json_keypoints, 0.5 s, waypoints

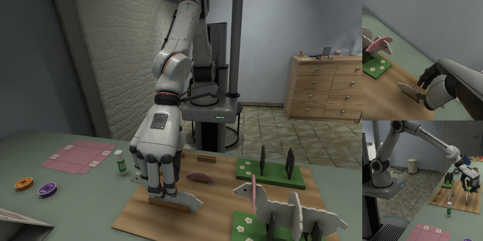R 761 47 100, -1 0 -100, 100 -1 -1, 23, tips 22 44 176, 34 88 178, 9 89 178, -14 57 94, -30 55 85. Base. Camera 1086 197 442, -85 -29 -43, -29 95 -7
{"arm": {"points": [762.3, 47.6, 220.2, 739.6, 47.4, 100.5, 782.5, 47.0, 100.0], "thumb": [21.8, 44.4, 176.4], "index": [34.2, 88.5, 178.3], "middle": [8.7, 88.7, 177.7], "ring": [-14.2, 56.7, 94.3], "little": [-30.1, 55.3, 84.6]}, "base": [0.0, 0.0, 0.000]}

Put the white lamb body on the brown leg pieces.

{"arm": {"points": [762.1, 49.7, 189.3, 743.5, 49.1, 69.4, 778.5, 48.5, 69.1], "thumb": [21.8, 48.4, 176.4], "index": [34.0, 81.6, 177.4], "middle": [8.7, 83.7, 177.8], "ring": [-14.3, 56.7, 94.2], "little": [-29.7, 55.2, 84.7]}, "base": [-0.2, 0.2, 0.000]}
